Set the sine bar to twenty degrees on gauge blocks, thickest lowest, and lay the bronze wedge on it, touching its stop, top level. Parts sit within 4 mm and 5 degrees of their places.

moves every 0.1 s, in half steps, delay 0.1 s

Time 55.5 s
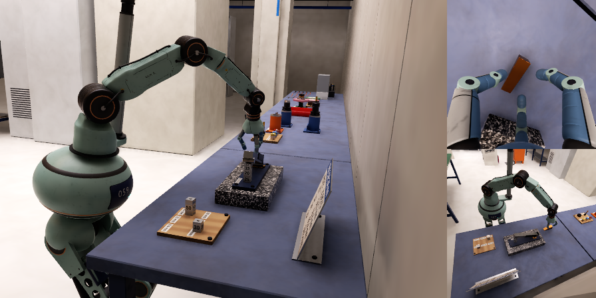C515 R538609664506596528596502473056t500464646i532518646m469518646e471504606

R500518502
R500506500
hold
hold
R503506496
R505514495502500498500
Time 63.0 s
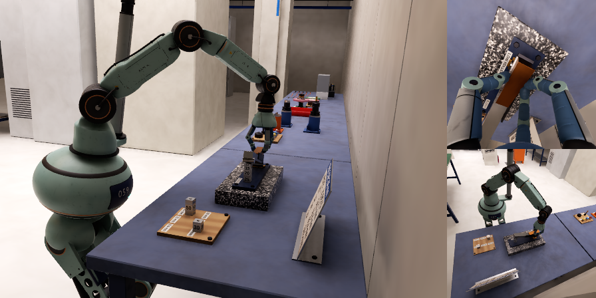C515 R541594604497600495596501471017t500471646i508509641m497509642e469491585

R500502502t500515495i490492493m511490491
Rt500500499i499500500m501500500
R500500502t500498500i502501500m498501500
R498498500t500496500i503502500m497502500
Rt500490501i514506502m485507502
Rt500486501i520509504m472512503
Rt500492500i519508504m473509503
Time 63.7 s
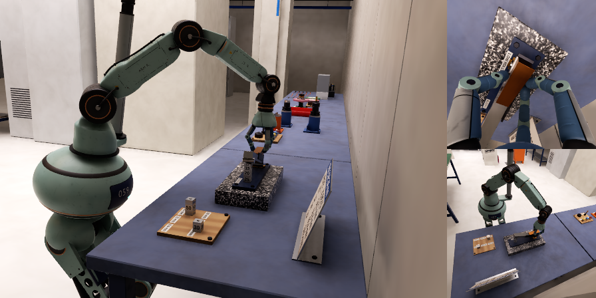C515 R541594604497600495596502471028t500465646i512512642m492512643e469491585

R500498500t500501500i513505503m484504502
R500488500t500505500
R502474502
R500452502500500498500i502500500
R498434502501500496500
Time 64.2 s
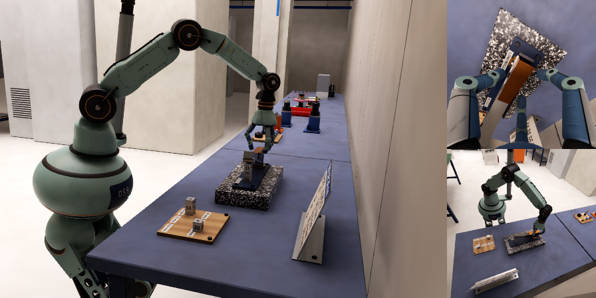C515 R541591604497600495596502471061t500461647i532519647m467520646e468490584

R488432499504500491500
R477442495506500483500
R461446490508500471500
R448446487512500464500
R440442483513500458500
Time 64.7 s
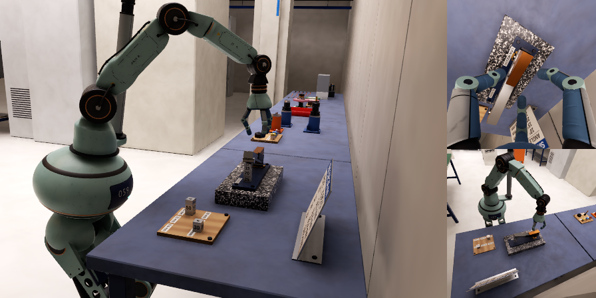C515 R537575604511599499595490471061t500461647i533519647m467520646e455476580

R440444483513500458500
R448452485512500464500
R459462489508500471500
R475474493506498481500
R484486497504498491500
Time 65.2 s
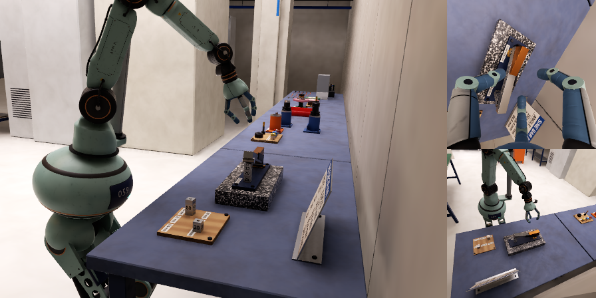C515 R523561600545589509586460469061t500461647i533519647m467520646e425459570

R494494499501500496500
hold
R500500500
hold
hold
hold
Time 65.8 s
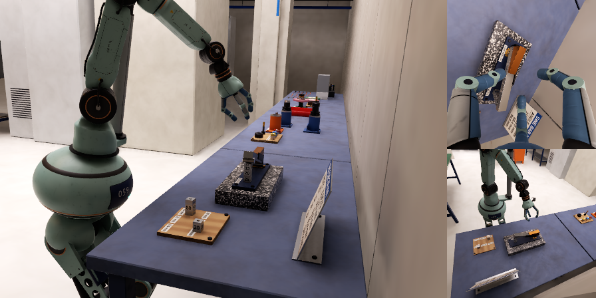C515 R521559600549586511584456469061t500461647i533519647m467520646e421458569

R502500500
hold
R502502498
hold
R500500500
hold
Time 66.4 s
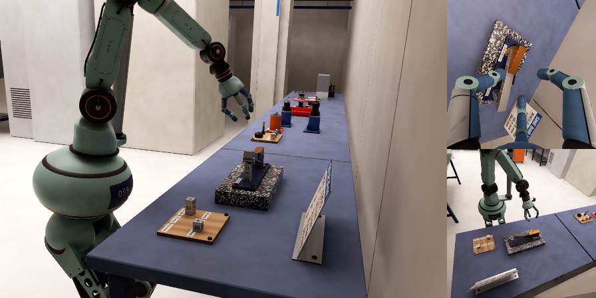C515 R522559600549586511584456469061t500461647i533519647m467520646e421458569

hold
hold
hold
hold
hold
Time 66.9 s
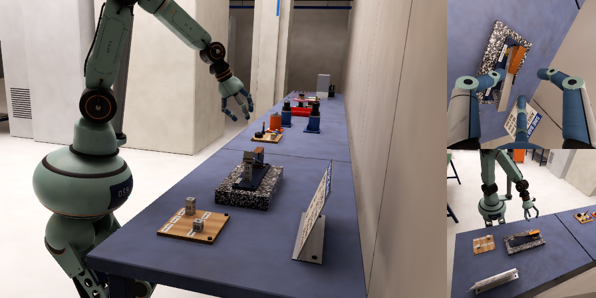C515 R522559600549586511584456469061t500461647i533519647m467520646e421458569

hold
hold
hold
hold
hold
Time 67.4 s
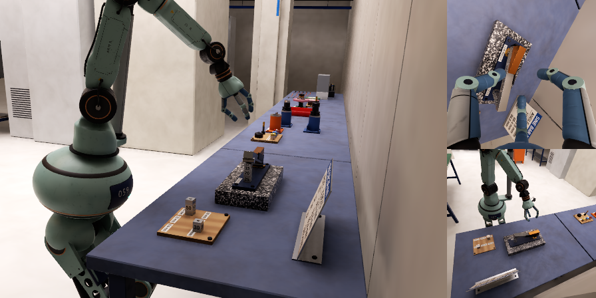C515 R522559600549586511584456469061t500461647i533519647m467520646e421458569

done
